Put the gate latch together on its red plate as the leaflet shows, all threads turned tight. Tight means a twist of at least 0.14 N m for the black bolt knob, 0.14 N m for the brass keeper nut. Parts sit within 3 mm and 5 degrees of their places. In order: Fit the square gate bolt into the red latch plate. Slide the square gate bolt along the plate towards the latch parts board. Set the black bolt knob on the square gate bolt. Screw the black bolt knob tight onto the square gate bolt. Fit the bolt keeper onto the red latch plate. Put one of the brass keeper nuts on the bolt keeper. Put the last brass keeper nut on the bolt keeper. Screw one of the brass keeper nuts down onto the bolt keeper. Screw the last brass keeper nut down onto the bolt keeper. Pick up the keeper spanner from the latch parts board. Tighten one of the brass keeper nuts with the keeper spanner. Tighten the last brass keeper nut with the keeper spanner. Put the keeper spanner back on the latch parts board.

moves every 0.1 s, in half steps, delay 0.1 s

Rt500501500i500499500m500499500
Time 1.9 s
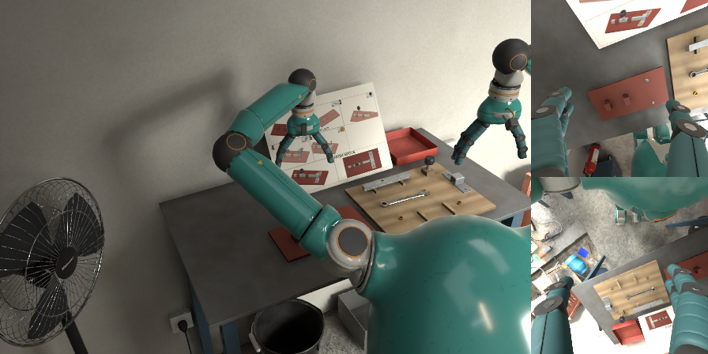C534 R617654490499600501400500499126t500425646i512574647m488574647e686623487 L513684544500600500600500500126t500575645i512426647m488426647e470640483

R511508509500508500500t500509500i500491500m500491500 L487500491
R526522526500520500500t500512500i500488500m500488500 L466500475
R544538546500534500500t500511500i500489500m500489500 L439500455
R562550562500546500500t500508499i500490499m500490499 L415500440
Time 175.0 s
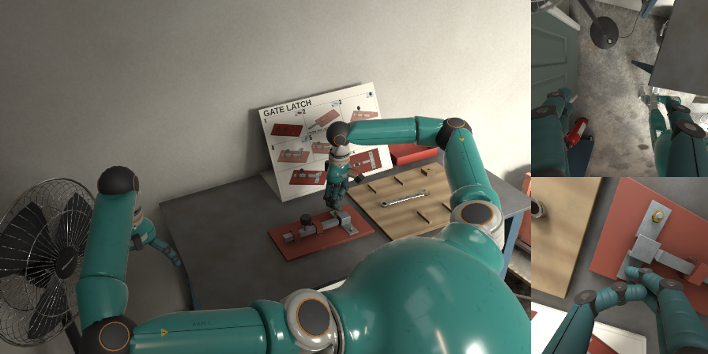C534 R536723545500600500452500412000t500520618i512515647m488515647e611666534 L421683437500600501586500551126t500575645i512426647m488426647e429653367

R486502503500390500500t500501500e486506503
R487508501500416500500t500500499e489508502
R494520501500458500500e496514502
R502518501502516501500t500500499e504506501
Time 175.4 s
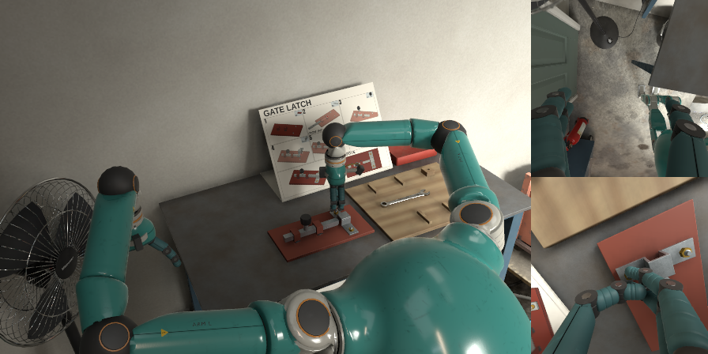C534 R534725546500600500509500400000t500520619i512515647m488515647e608667534 L420683437500600501586500551126t500575645i512426647m488426647e429653367

R511514498500574500500t500501497e510502499
R515512495501608498500t500501496e514494497
R515506495501618498500t500501496i500502502e517492497
R513506492501622498500i500503503e511494498
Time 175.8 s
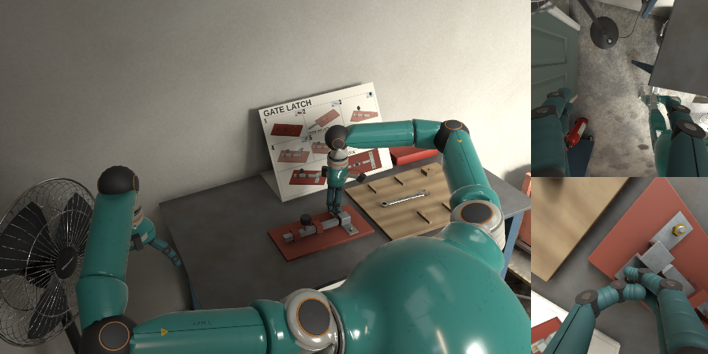C534 R537726545500600500445500416000t500520616i512514646m488515646e611666534 L421683437500600501586500551126t500575645i512426647m488426647e429652367

R510506488501624498500i500504503m500499501e511494498
R508506488501624498500i500505503e511494498
R504506486501622498500t500501499i500507502e504492498
R502508487501622498500t500501500i500508502m500499501e501490498
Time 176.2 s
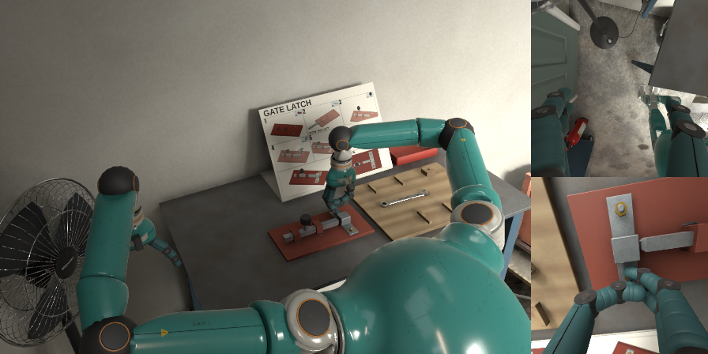C534 R538726542500600500400500491000t500520616i512514647m488515647e613665533 L421683437500600501586500551126t500575645i512426647m488426647e429653367

R497508486501624498500i500509502
R494508487501624498500
R491508489501622498500t500500501i500500499m500501499
R489508491500624500500t500500502m500502498e489492502
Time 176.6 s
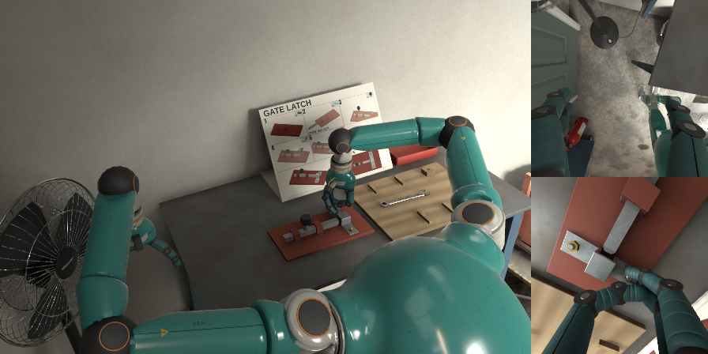C534 R537726539500600501423500564000t500521616i512516647m488514647e612664533 L421684437500600501586500551126t500575645i512426647m488426647e429653367

R487506494500624500500t500500503i500498499m500504498e484490502
R486506496499622497500e482494502
R486504500499622497500t500500504i500500502m500503501e482494502
R486504503500622500500t500499504i500501503m500502503e483494501
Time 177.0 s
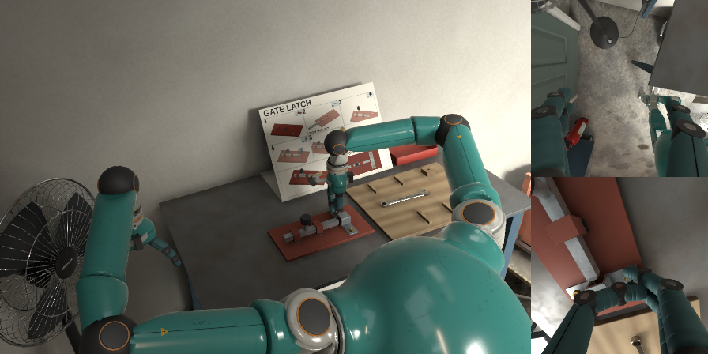C534 R534726538500600500514500599000t500521618i512513645m488517645e608662533 L421683437500600501586500551126t500575645i512426647m488426647e429652367

R487504506500622500500e486494500
R491498506500596500500t500500499i500503501m500493501e488492500 Le500500500
R498488503500548500500i500504500m500489499
R504478508500488500500m500486498
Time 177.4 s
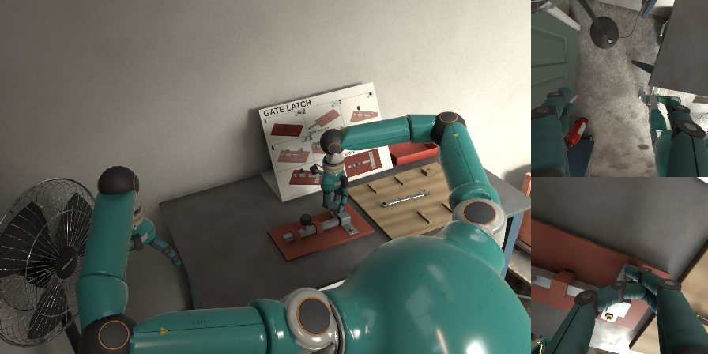C534 R532725539500600500571500571000t500520620i512516648m488516648e606660533 L421684437500600501586500551126t500575645i512426647m488426647e429652367

R514472519500430500500t500501498i500499499m500485495
R518480519500422500500t500502495m500496498
R511490512499458502500t500502495m500502499
R503498502500488500500t500502495i500498500m500504500
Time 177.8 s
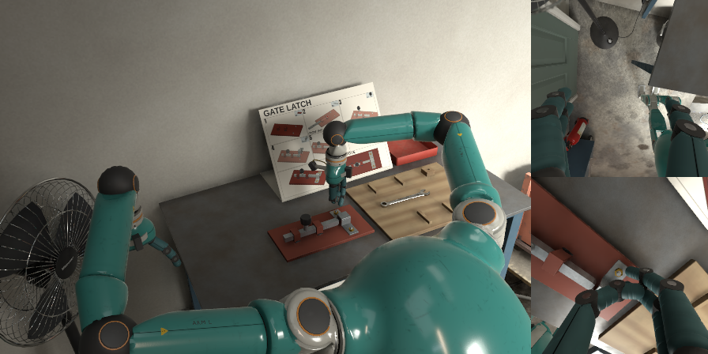C534 R535721543500600500536500593000t500519618i512516647m488512647e609660533 L421683437500600501586500551126t500575645i512426647m488426647e429652367

Rt500501496
R498500499t500501497i500499500
hold
R500500500500494500500
